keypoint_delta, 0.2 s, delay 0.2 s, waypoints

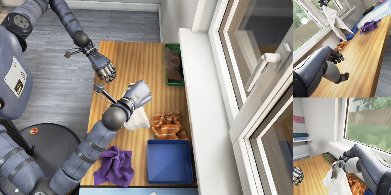R 4 778 619, -3 71 70, 77 -43 47, 0, tips 17 44 124, 23 56 127, 3 47 126, -13 47 122, -28 49 110. L -150 1008 844, 31 90 -30, -65 43 63, 44, tips 15 -18 124, 21 -76 125, 4 -76 125, -12 -78 122, -27 -79 109. Base. Camera 1846, 4 80 59, 100 -5 0

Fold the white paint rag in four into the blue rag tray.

R508520543501512486502505495t503537478i497473488m503489493r500500500l500500500 L500500500503498497497502503t500500500i500501500m500500500r500500500l500500500 B500500500
